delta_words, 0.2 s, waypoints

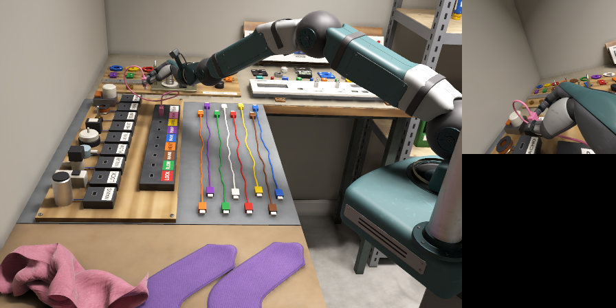R -222 489 1288, -88 48 3, -1 -7 100, 5, tips 15 33 124, 15 61 125, 7 45 63. Base. Camera 608, 3 49 87, 100 -6 0

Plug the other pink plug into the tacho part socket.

R left 9 down 6 near 5 tipaway 1 ccw 1 close 5t502512496i502488496m500500501 B500500500
